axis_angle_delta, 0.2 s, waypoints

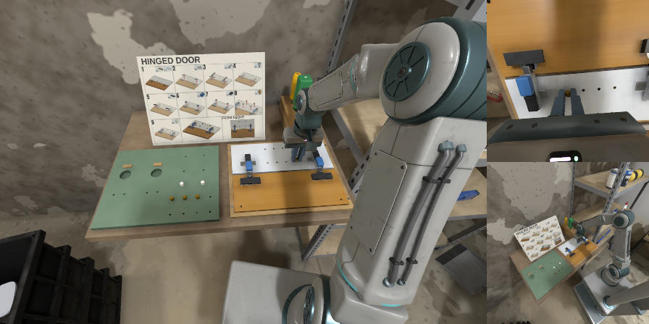R 507 61 22, 0 0 -100, -23 97 0, 10. Base. Camera -1 162 587, 63 10 -77, 16 -99 0

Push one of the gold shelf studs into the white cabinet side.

position: 0.0 0.0 -0.4; gripper: 0.0
base: 0.0 0.0 0.0
